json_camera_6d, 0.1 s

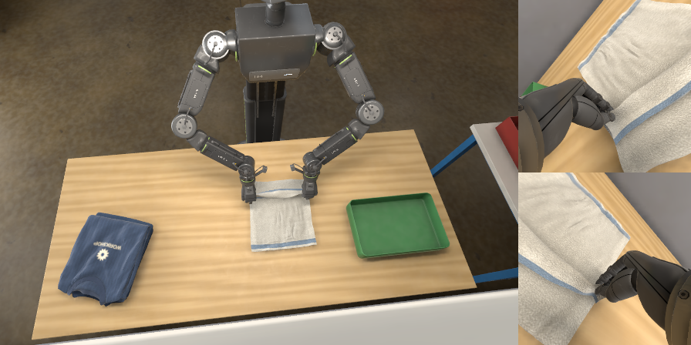R -33 115 1365, -3 28 96, 12 95 -28, 0, tips 12 30 105, 18 42 105, 4 42 105, -11 38 102, -23 40 92. L 208 99 1375, -2 28 96, -4 -96 28, 0, tips 15 -31 104, 19 -43 106, 3 -40 106, -10 -38 102, -23 -40 92. Base. Camera 1320, 1 -44 -90
{"right": {"position": [-0.033, 0.115, 1.365], "rotation": [0.993, -0.102, 0.062, 0.116, 0.954, -0.278], "gripper": 0.000, "thumb": [0.012, 0.030, 0.105], "index": [0.018, 0.042, 0.105], "middle": [0.004, 0.042, 0.105], "ring": [-0.011, 0.038, 0.102], "little": [-0.023, 0.040, 0.092]}, "left": {"position": [0.208, 0.099, 1.375], "rotation": [-0.999, 0.029, -0.029, -0.036, -0.961, 0.275], "gripper": 0.000, "thumb": [0.015, -0.031, 0.104], "index": [0.019, -0.043, 0.106], "middle": [0.003, -0.040, 0.106], "ring": [-0.010, -0.038, 0.102], "little": [-0.023, -0.040, 0.092]}, "base": [0.000, 0.000, 0.000]}

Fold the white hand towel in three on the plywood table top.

{"right": {"position": [-0.033, 0.124, 1.370], "rotation": [0.994, -0.092, 0.066, 0.107, 0.954, -0.280], "gripper": 0.000, "thumb": [0.018, 0.069, 0.081], "index": [0.015, 0.021, 0.094], "middle": [0.004, 0.030, 0.099], "ring": [-0.011, 0.038, 0.102], "little": [-0.023, 0.040, 0.092]}, "left": {"position": [0.207, 0.107, 1.381], "rotation": [-0.999, 0.030, -0.029, -0.037, -0.960, 0.277], "gripper": 0.000, "thumb": [0.019, -0.068, 0.082], "index": [0.015, -0.019, 0.093], "middle": [0.005, -0.027, 0.099], "ring": [-0.010, -0.039, 0.102], "little": [-0.023, -0.040, 0.092]}, "base": [0.000, 0.000, 0.000]}
